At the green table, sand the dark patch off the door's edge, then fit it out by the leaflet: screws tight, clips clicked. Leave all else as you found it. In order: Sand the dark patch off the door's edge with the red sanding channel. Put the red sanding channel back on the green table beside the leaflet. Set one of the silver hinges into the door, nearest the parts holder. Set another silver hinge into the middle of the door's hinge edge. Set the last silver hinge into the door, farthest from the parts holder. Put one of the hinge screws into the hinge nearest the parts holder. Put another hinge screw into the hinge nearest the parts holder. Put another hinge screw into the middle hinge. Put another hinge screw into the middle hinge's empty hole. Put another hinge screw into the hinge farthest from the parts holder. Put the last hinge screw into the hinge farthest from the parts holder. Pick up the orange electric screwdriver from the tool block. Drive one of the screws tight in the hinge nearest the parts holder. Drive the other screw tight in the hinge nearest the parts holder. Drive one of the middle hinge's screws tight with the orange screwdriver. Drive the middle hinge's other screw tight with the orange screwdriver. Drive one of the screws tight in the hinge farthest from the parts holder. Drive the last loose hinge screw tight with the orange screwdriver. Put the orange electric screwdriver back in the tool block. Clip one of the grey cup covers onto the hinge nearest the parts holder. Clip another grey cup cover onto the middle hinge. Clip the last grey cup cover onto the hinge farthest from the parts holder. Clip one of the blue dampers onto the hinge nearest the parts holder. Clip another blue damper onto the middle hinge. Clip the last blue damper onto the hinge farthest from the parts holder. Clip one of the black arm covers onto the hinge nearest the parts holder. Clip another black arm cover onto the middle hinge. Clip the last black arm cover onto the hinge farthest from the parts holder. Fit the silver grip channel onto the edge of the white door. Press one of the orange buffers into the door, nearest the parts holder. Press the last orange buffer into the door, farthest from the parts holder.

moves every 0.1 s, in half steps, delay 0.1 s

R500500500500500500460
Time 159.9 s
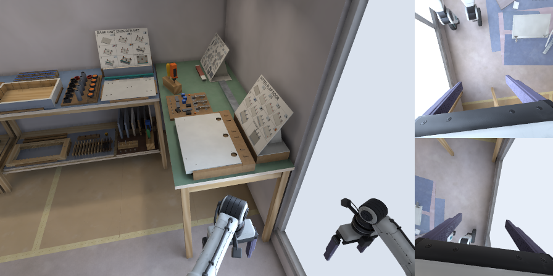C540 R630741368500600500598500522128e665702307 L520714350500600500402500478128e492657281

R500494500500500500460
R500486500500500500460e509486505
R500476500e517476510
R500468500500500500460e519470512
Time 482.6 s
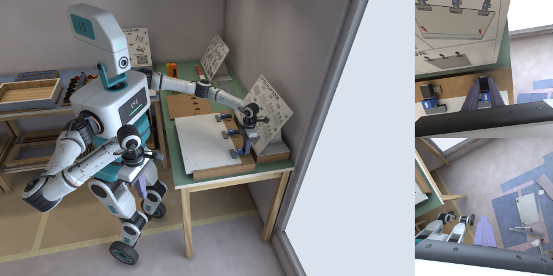C540 R446692395500600500464500407000e384658370 L556747514500600500522500402024e497678560

L498538500
L498540500
hold
hold
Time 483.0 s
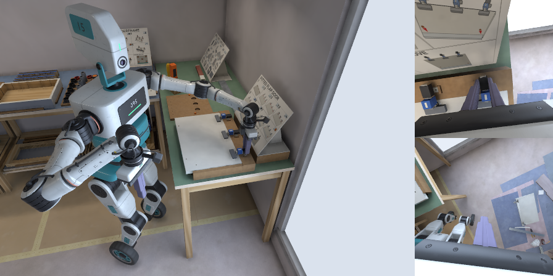C540 R446692395501600500464500407000e384658370 L556747514501600500522500402024e497678560

L498520500
L498504500
L498500500
L498500500500502500512
hold
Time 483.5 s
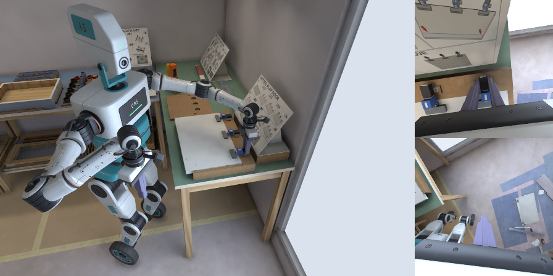C540 R446693395500600500464500407000e384658370 L556747514500600500522500402024e497678561

hold
hold
hold
hold
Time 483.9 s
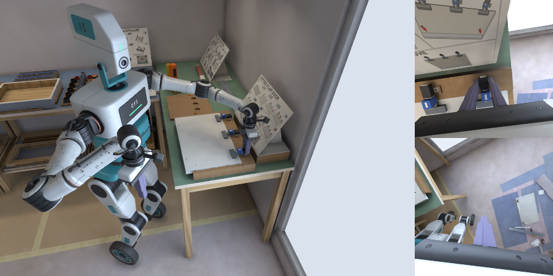C540 R446692395500600500464500407000e384658370 L556747514500600500521500402036e497678561

hold
hold
L498478502
L493456511500504500500
L481448532500516500500
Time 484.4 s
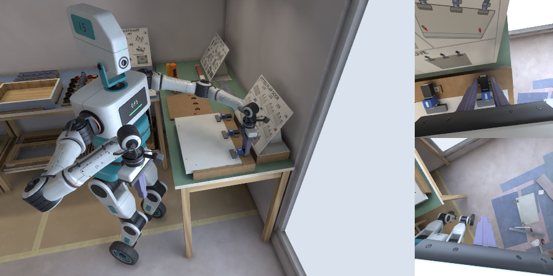C540 R446693395500600500464500407000e384658370 L556743515500600500521500402036e497677564

L466454556500526502500
L457462573500532502500
L452470580500536500500
L450476582500538502500
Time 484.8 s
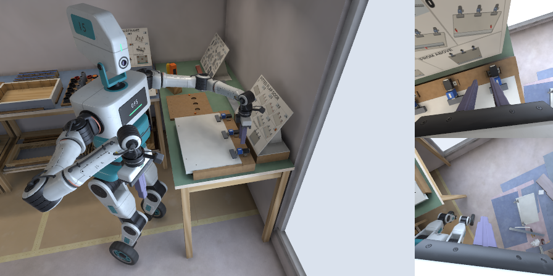C540 R446693395500600500464500407000e384658370 L548734528501600500500500400036e494675584

L448478582500538502500
L450482582500538502500
L450484582500538502500
L450486582500536502500
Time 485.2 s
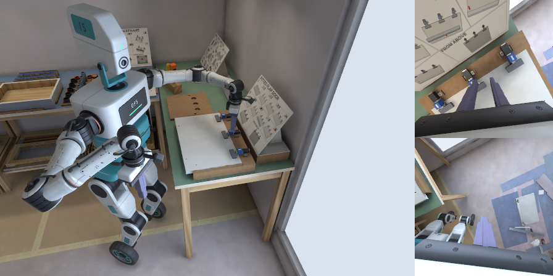C540 R446692395500600500464500407000e384658370 L537729546501600500471500404036e485672603

L450490580500536502500
L455492573500534502500
L461492565500530502500
L471494547500522502500
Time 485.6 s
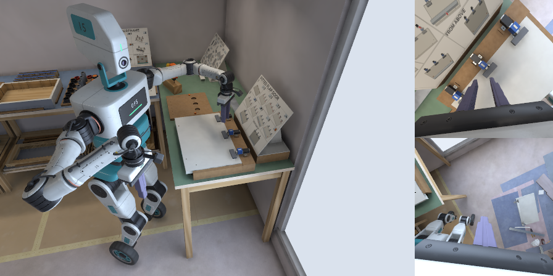C540 R446692395500600500464500407000e384658370 L527726563501600500447500415036e473669618

L481498530502514502500
L492500515
hold
L500500500
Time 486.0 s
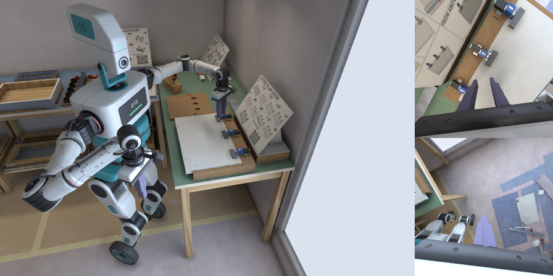C540 R446693395500600500464500407000e384658370 L523726569501600500439501421036e470668621

hold
hold
L500500500 B495500493
B487500481
B478501468
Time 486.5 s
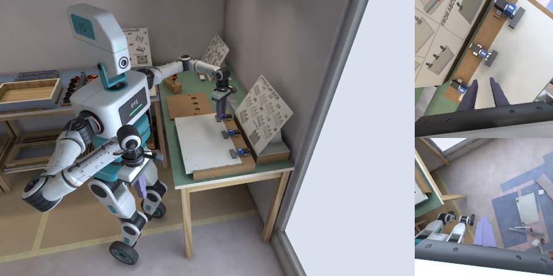C540 R444693395500600500463500407000e378658371 L523726567500600500438500422036e470668619

R494498499 L498498498 B469501456
B462502446
L498498498500502500500 B457502438
R498500500 B453503432
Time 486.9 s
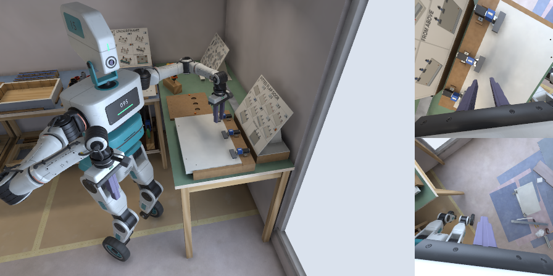C540 R413693394500600500450500413000e341658382 L517726553500600501427500431036e473669611

R498500500 B451503428
L500500500 B450504427
B451504429
B454503433
